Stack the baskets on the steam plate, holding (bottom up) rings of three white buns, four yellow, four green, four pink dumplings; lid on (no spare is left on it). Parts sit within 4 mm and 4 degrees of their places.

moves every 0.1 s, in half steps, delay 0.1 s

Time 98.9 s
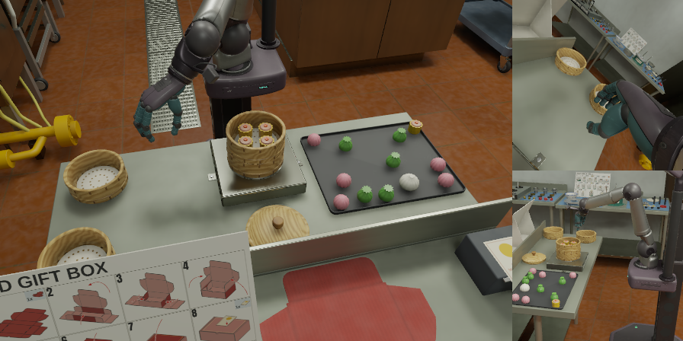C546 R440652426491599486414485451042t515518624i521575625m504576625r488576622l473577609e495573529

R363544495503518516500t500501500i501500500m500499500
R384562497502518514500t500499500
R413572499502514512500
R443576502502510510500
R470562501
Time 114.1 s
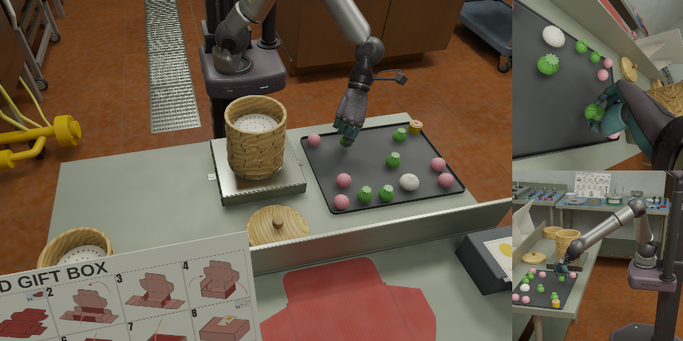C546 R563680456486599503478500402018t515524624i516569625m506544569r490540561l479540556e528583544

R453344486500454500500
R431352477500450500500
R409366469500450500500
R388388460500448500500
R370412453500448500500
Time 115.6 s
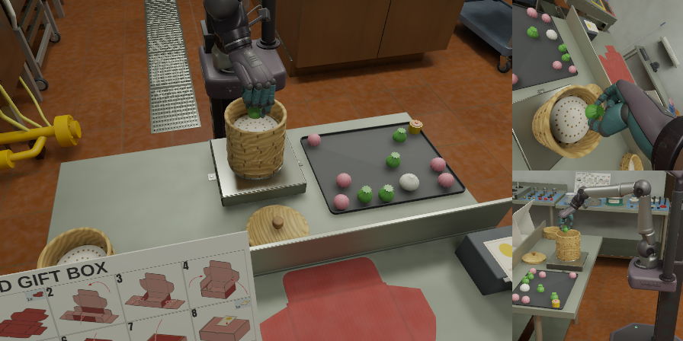C546 R497638430490599491570500429017t515524624i516569625m506544567r490541560l478541555e488569538

R483558497
R492534501
hold
hold
hold
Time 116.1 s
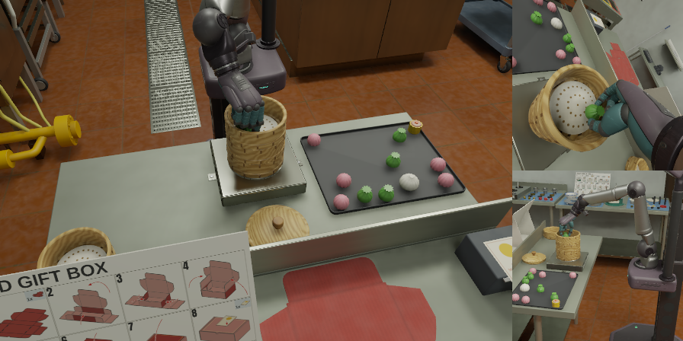C546 R492649428490599490572500431017t515524624i516569625m506544567r490541560l478541555e490571533

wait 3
R500500502
hold
hold
R500500502t500502500i500498500
Rt501500500i500501500
Rt500498500i500502500
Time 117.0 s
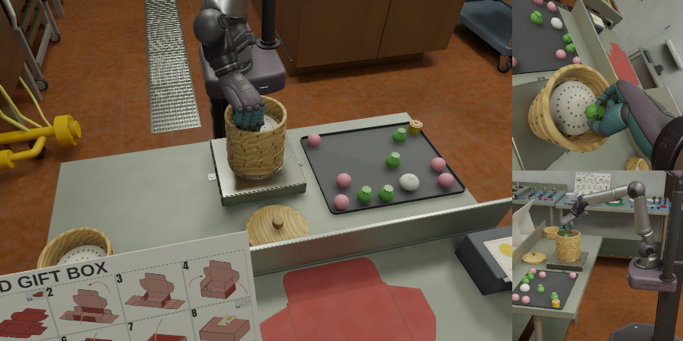C546 R493649428490599490572500431018t515524624i515569625m506544567r490541560l478541555e490571533

R500492502t500496500i500504500
R505460503t500490500i500510500m500500502r500500501l500499501
R515424504t500492500m500500504r500500502l500500502
R544398507503498495500m500500505r500500503l500500502
R581400511507498493500m500500504r500500503l500500502
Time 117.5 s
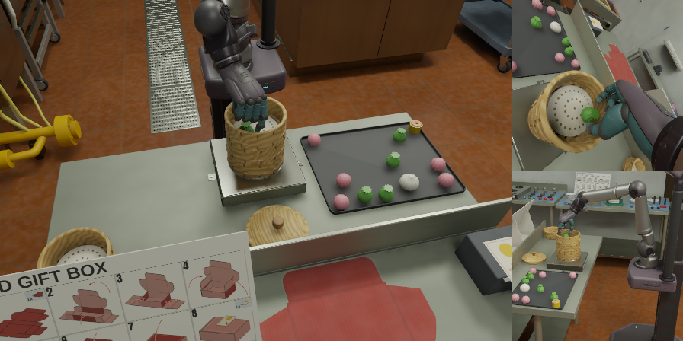C546 R494642429490599490573500431032t515515624i515579625m506544570r490541562l478540556e489570534

R618438512511496492500m500500503
R643482516512496490500r500500502l500500502
R653524518512496490500
R657548518512496488500r500500502e541510481
R655560518512496488500r500499501l501499501e551514475
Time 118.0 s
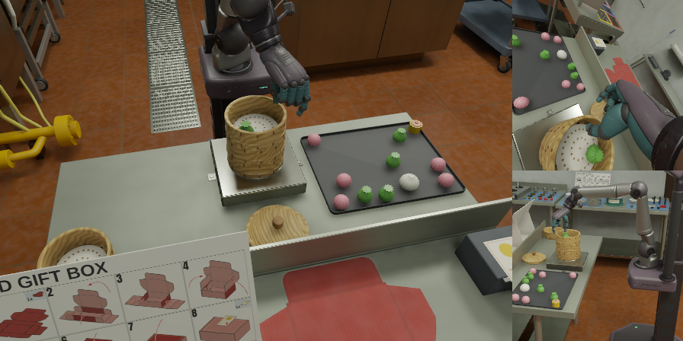C546 R520635431497600498574501433033t515514624i515580625m506544574r490541565l478540559e491570536

R655564518512496488500
R653566518512496490500
R653564518512496490500
R653564518512496488500
R653564517510496488500
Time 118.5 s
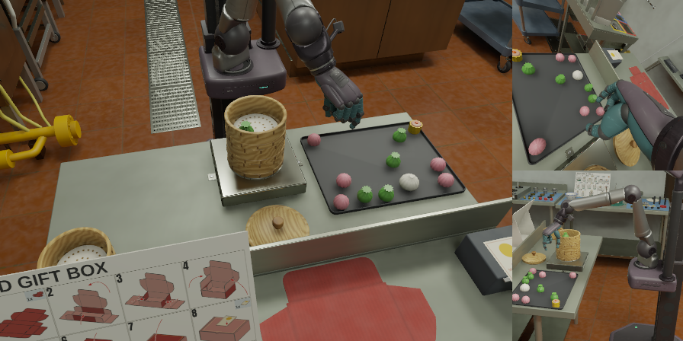C546 R553648435504600507576502435033t515514624i515580625m506544574r490540566l479539560e502574530

R651570517512496488500
R649574517512496488500e574548457
R635580516512496488500e572552457
R616584513510496488500
R583584510507498491500
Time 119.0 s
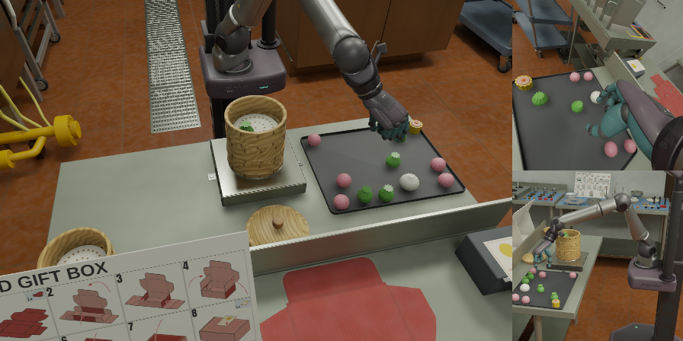C546 R584664439511598516578501438033t515514624i515580625m506544574r490540566l479539560e516583521

R552578505505498493500
R525554504
hold
hold
hold
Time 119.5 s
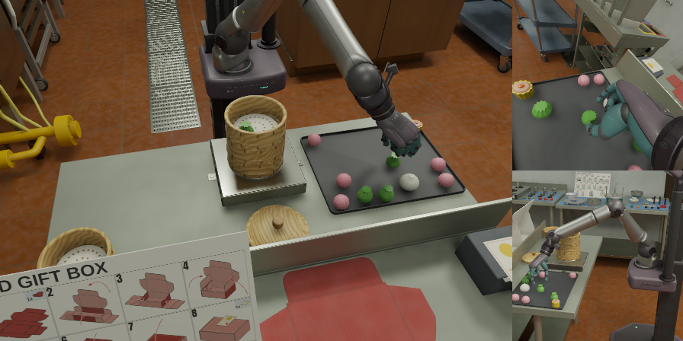C546 R593676440514597519579500439033t515514624i515580625m506544574r490540566l479539560e523590515

R498498502
hold
R498510502
R498532502
R498552502
R498558500
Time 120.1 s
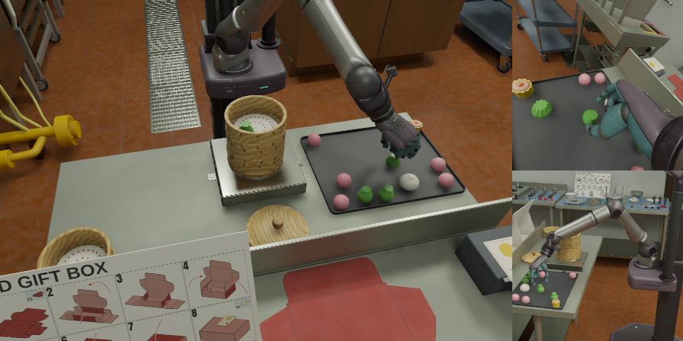C546 R593679440514597519579500439033t515514624i515580625m506544574r490540566l479539560e523590514

R496546501
R498526500
hold
hold
hold
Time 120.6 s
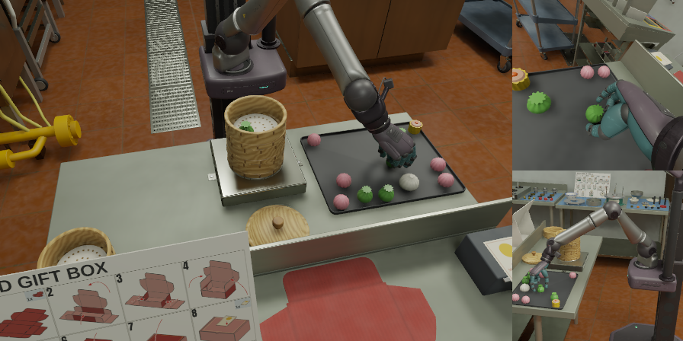C546 R593687440514597519579500439033t515514624i515580625m506544574r490540566l479539560e524593511

hold
hold
hold
R496496501
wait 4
Rt500512500i500488500
hold
Rt500511500i500489500
